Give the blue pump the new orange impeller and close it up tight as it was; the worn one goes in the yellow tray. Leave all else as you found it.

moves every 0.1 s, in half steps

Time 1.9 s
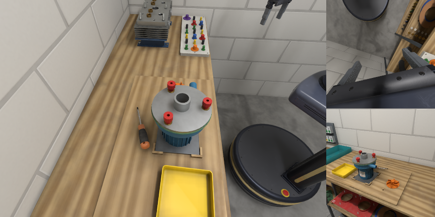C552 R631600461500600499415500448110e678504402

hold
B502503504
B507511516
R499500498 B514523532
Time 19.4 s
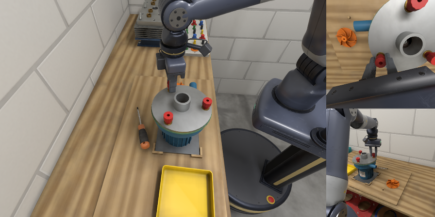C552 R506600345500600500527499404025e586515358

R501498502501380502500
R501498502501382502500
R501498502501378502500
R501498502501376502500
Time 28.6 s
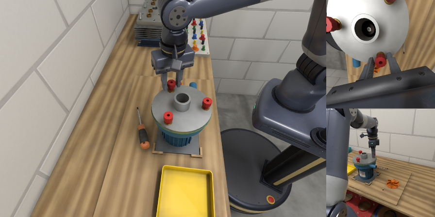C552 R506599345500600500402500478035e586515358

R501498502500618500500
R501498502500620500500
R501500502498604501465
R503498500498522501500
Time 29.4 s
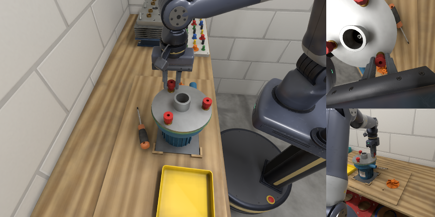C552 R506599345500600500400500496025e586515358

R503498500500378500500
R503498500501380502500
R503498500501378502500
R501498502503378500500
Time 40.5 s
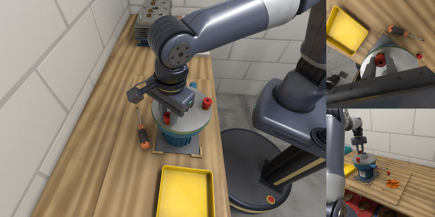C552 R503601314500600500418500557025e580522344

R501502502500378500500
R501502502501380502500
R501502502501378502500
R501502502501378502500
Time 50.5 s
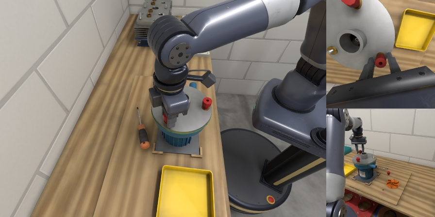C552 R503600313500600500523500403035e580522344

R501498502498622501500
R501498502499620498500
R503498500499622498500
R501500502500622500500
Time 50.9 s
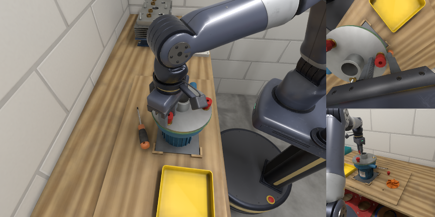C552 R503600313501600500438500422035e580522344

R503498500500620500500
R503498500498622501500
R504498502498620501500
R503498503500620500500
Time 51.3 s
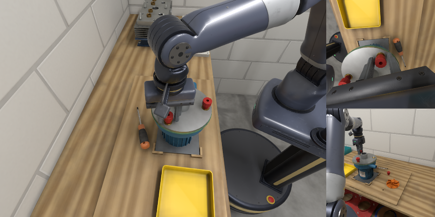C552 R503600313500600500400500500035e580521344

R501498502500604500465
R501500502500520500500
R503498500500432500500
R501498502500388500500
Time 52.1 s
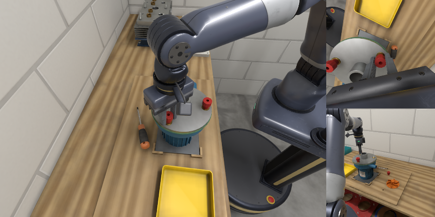C552 R503600314500600500424500435025e580522344

R503498500501378502500
R503498500500380500500
R501498502500378500500
R501498502501378502500
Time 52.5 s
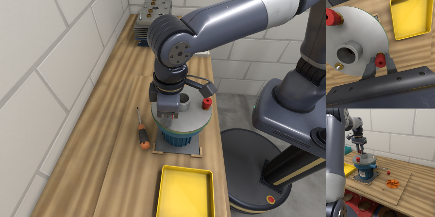C552 R503600313500600500504500400025e580522344

R501498502501380502500
R501498502501380502500
R501498502501378502500
R501498502501380502500
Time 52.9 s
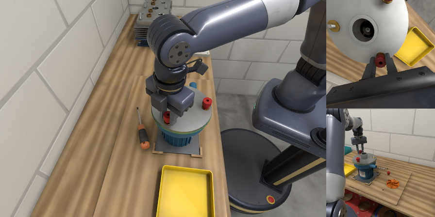C552 R503600313501600500581499441025e580522344

R501498502501380502500
R501498502501382502500
R501498502501380502500
R501498502501378502500
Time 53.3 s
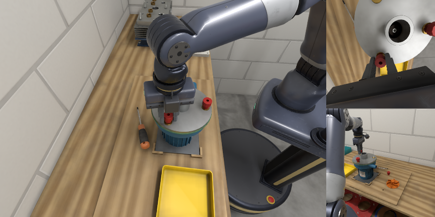C552 R503600313501600500597499525025e580522344

R501498502501378502500
R501498502500378503500
R501498502500380503500
R501498502501380502500
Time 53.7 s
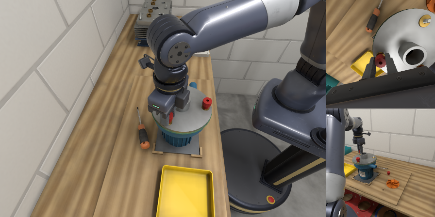C552 R503600313501600500540500592025e580522344

R501498502501388502500
R501498502498430501500
R501498502498474501500
hold
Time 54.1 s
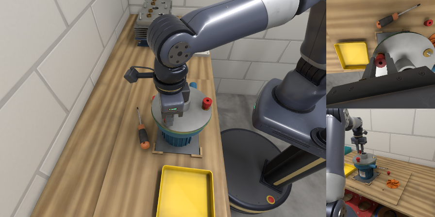C552 R503600314501600500487500599025e580522344

hold
R501498502498550501510
R501498502498600501500
R501498502498620501500
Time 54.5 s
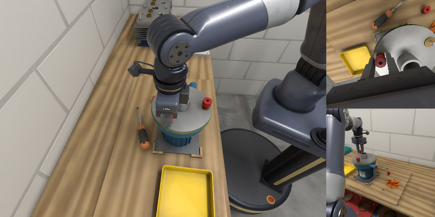C552 R503600314500600500522500597034e580522344

R503498500500620500500
R503498500500620500500
R501498502500620500500
R501498502498622501500
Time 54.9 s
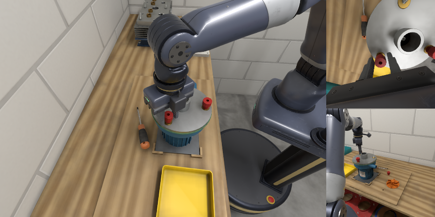C552 R503600314500600500590500544035e580522344

R501500502498622501500
R503498500500622500500
R503498500500618500500
R503498500500620500500
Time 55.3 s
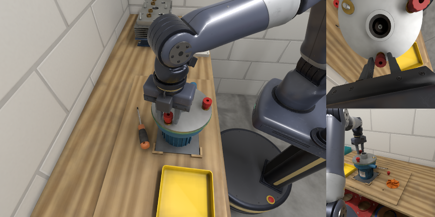C552 R503600313500600500590500457035e580521344

R501498502497622500500
R501500502498620501500
R501500502500620500500
R503498500500620500500
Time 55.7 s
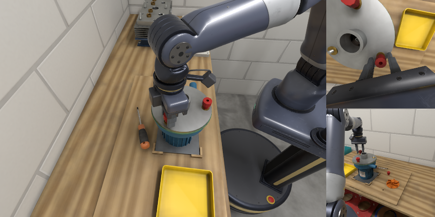C552 R503600313500600500522500402035e580522344

R501498502498620501500
R503498500498620501500
R503498500497620500500
R501498502497618500500
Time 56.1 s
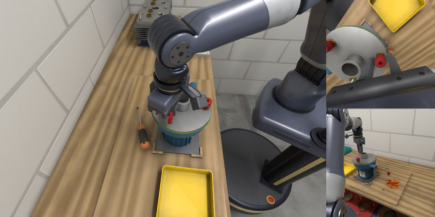C552 R503600313500600500438500422035e580521344

R503498503500620500500
R501498502500622500500
R503498500498620501500
R501498502498622501500
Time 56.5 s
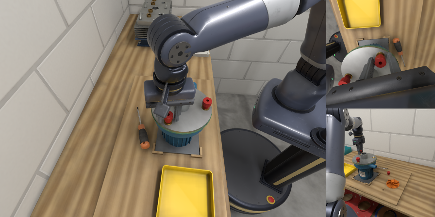C552 R503600313500600500400500500035e580521344

R501498502500604500465
R501500502500522500500
R503500500500432500500
R501498502500388500500
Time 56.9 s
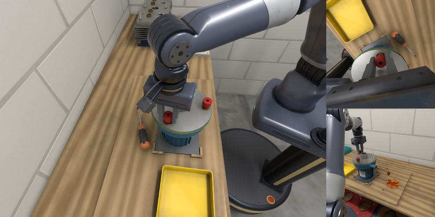C552 R503600313500600500402500518026e580522344

R501498502500380500500
R501498502501380502500
R501498502501378502500
R501498502501376502500
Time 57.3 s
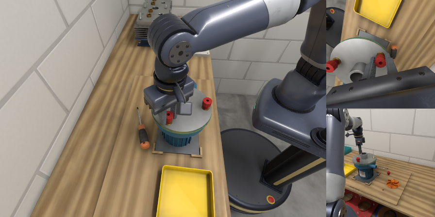C552 R503600313500600500424500435026e580521344

R501498502501378502500
R501498502501382502500
R501498502501378502500
R501498502501380502500
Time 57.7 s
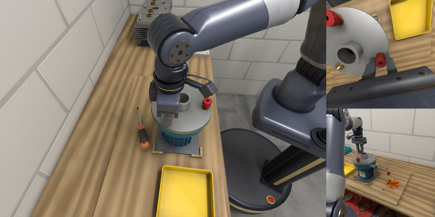C552 R503600313500600500503500400026e580521344

R501498502501378502500
R501498502501380502500
R501498502501380502500
R501498502501378502500
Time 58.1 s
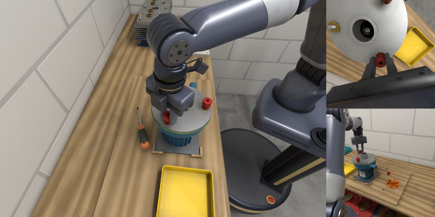C552 R503600314501600500580499440026e580522344

R501498502501378502500
R501498502500380503500
R501498502500382503500
R501498502500380503500
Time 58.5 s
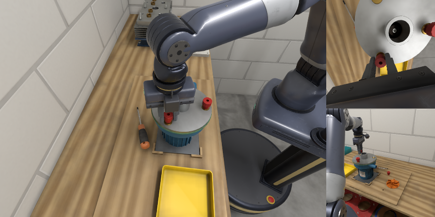C552 R503600314501600500597499526026e580522344

R501498502500378503500
R501496502500378503500
R503496500500380503500
R503496500500378503500
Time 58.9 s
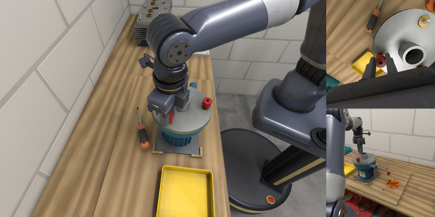C552 R503600314501600500540499591026e580522344

R503496500500386503500
R503496500498430501500
hold
R501496502498496501500
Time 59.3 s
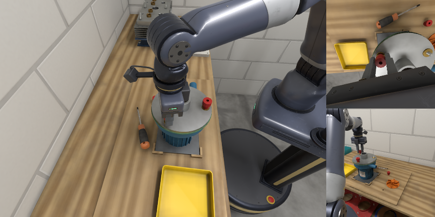C552 R503600313500600500487500599026e580522344

hold
hold
R503496500498550501510
R503496500498600501509
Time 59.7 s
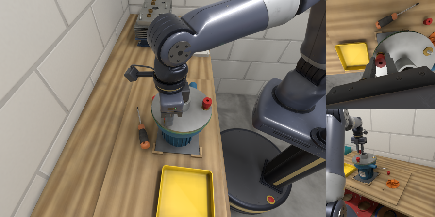C552 R503600314500600500500500600026e580522344

R503496500498620501500
R501498502498622501500
R501500502498620501500
R501500502500620500500
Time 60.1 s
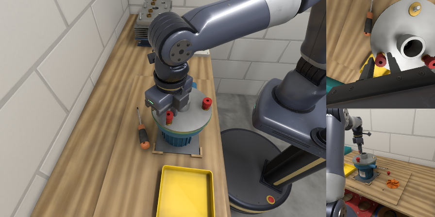C552 R503599314500600500578500562035e580521344

R503498500499620498500
R503498500497618500500
R503498503498620501500
R501500502500620500500
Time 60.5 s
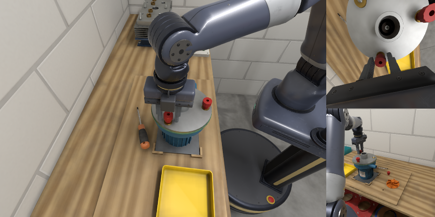C552 R503599314500600500597500478035e580521344

R501500502500620500500
R503500500499620498500
R503498500497620500500
R501498502498622501500
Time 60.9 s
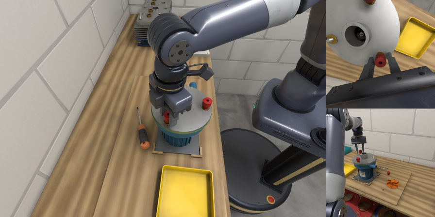C552 R503600313500600500544500410035e580521344

R501498502500622500500
R503498500500622500500
R503498500498618501500
R503498503498620501500
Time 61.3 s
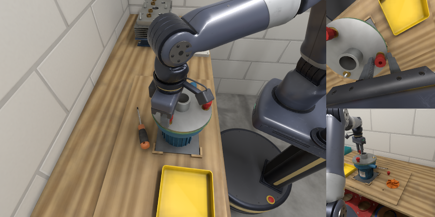C552 R503599313500600500456500410035e580521344

R501498502497620500500
R501500502497620500500
R501500502500622500500
R503498500500620500500
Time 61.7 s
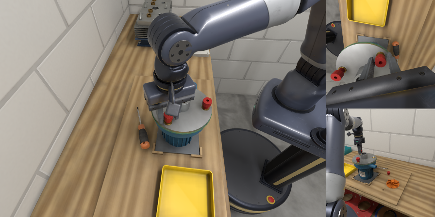C552 R503600314500600500402500478035e580521344

R503498500498620501500
R503498500498602501465
R501498502500522500500
R501498502500432500500
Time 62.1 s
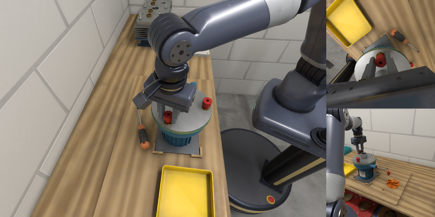C552 R503600313500600500407500536026e580521344

R501498502500388500500
R501498502502380499500
R501498502501378502500
R501498502501378502500
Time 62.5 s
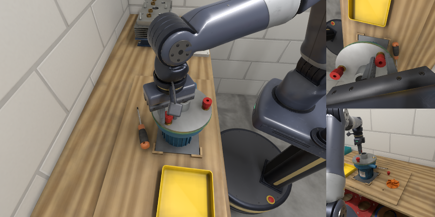C552 R503599313500600500407500463025e580521344

R501498502501380502500
R501498502501378502500
R501498502501378502500
R501498502501380502500
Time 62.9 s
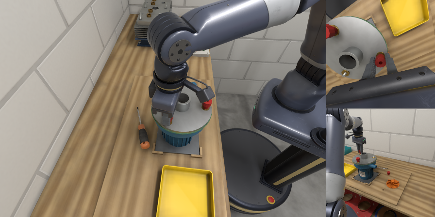C552 R503599313500600499482500402025e580521344

R501498502501380502500
R501498502501380502500
R501498502501378502500
R501498502501378502500
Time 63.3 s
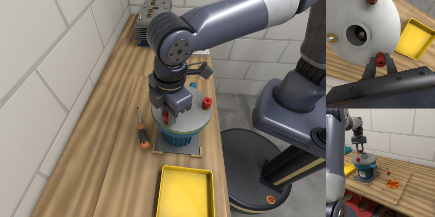C552 R503599313501600499565499424025e580522344

R501498502503378503500
R501498502500380503500
R501498502501378502500
R501498502501382502500
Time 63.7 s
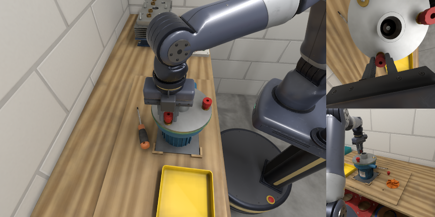C552 R503599314501600500600499493025e580522344

R501498502500380503500
R501498502500380503500
R501496502500378503500
R503496500501380502500
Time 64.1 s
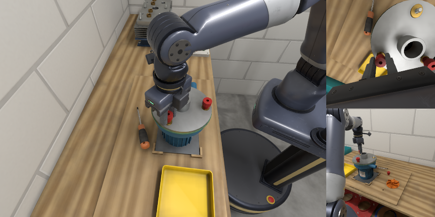C552 R503599314500600500559500581025e580521344

R503496500501380502500
R503498500500390500500
R501498502500430500500
hold
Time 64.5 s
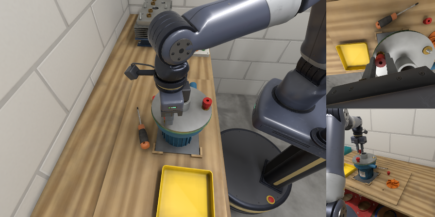C552 R503599313500600500489500599025e580521344

R501498502500496500500
hold
R501494502500502500500
R503478503500510500500
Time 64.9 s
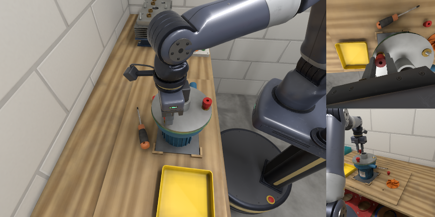C552 R503599313500600500487500599025e580521344

R499460508500522500500
R487456534500548500500
R473468562500572500500
R463484580498582501500
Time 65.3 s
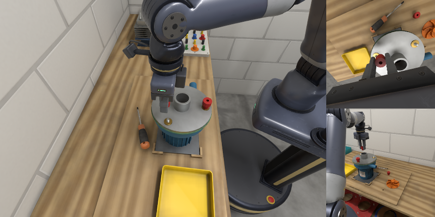C552 R500591320500600500521500598025e580521347

R458494590500584500500
R456498597500584500500
R454500598500586500500
R456500597500586500500
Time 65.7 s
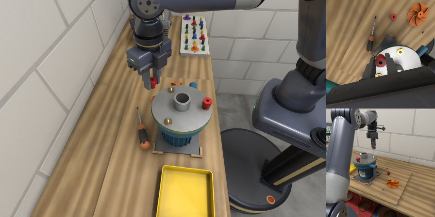C552 R490590340500600500575500566025e573525355

R456500594500584500500
R458506593501588502500
R461516587501590502500
R466528578500592500500
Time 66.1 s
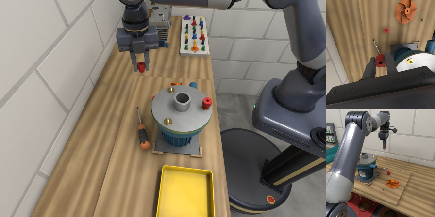C552 R481592360500600500600500507025e565532363

R470538567498592501500
R475552555500592503500
R481564542501590502500
R488576529500590500500
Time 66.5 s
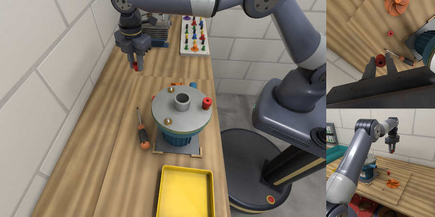C552 R475602371500600500586500450025e559540368

R491588521498590501500
R497596513498588501500
R501602504500586500500
R503602500500584500500
